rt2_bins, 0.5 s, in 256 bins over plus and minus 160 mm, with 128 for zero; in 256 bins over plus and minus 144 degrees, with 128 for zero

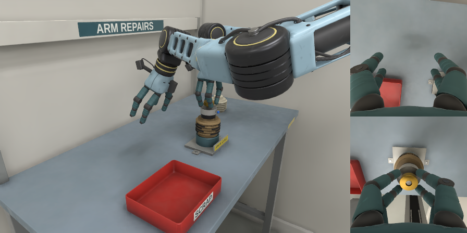R 506 89 164, 0 0 -100, 5 -100 0, 28, tips 18 -22 131, 19 22 131, -19 21 131, -19 -21 131. L 603 283 174, 41 4 -91, 9 -100 0, 97, tips 19 57 131, 19 -57 131, -19 -57 131, -19 57 131. Base. Camera 129 825 438, 53 -76 -37, -82 -57 -1

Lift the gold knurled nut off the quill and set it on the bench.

0 128 128 128 128 128 128 217 128 132 128 128 123 128 128 124 128 128 131 129 128 128 128 128 128 128 31 128 128 128 128 128 128 128 128 128 128 128 128 128 128 128
